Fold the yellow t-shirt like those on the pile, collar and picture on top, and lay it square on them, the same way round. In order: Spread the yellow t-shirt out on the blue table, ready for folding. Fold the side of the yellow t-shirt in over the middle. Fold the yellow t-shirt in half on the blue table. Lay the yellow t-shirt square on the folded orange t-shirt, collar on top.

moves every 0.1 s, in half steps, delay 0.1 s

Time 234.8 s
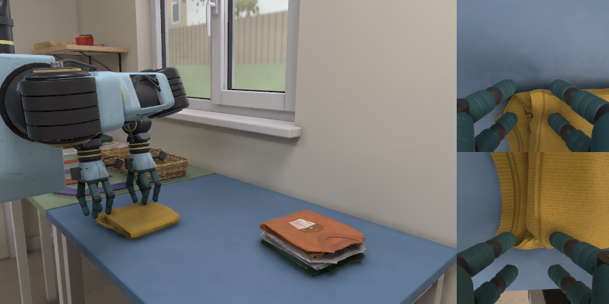C512 R413588481510599491572487432031t519476631i519523631m481523631r481477631e466509442 L439589508510599490572487432031t519524631i519476631m481476632r481523631e362515530

R498502499 L498502499502500501500
R499506497 L498506499
R499508497 L499508497
R501512498 L499510497
R501514498 L499512497
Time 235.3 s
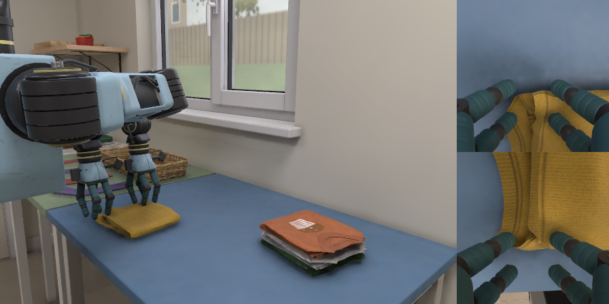C512 R413590482510599491572487432031t519476631i519523631m481524631r481476631e465510443 L439590509509599491572487432031t519524631i519476631m481476632r481524631e362516530

R502514496 L501514498
R500516496 L501516498
R499516497 L501516498
R499512497 L499512497
Re500512500
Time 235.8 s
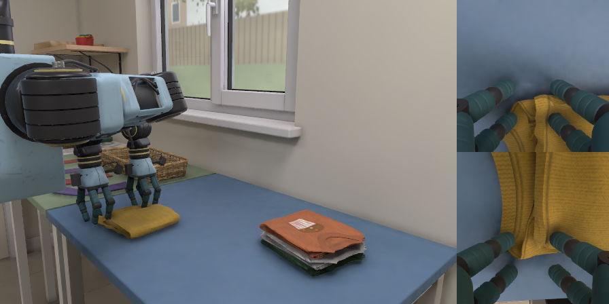C512 R413593481510599491572487432031t519476631i519524631m481524631r481476631e465512443 L439593509509599491572487432031t519524631i519476631m481476631r481524631e363517530

Le502494501
Ri500500501
Lm500499500
hold
Rt500499501
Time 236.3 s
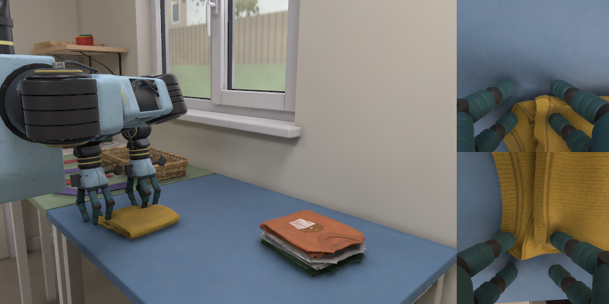C512 R413593481510599491572487432031t519476631i519524631m481524631r481476631e465513443 L439593509509599491572487432031t519524631i519476631m481477631r481524631e363516530

hold
Rt500502500i500496499m500497499r500504499 L502502496t500499500i500501500m500501500r500499501
R503504497t500506499i500490498m500491498r500510498 L502504496499500497500
R504504495498500499500t500510497i500483495m500484495r500516495 L502504495t500497499i500503499m500503499r500497499
Rt500512496i500479493m500481494r500519493 Lt500493498i500509498m500509498r500492498
R504502495498500499500t500511496i500481493m500483494r500516494 L502504495499500497500t500497499i500504499m500503499r500496499
R503502497498500499500t500506499i500491497m500493498r500507498e500510500 L502502495t500493498i500511497m500510497r500489497
R502500495496500498500t500502501i500498501m500499501r500501501e500516500 L502502495499500497500t500500501i500501500m500501500r500499500
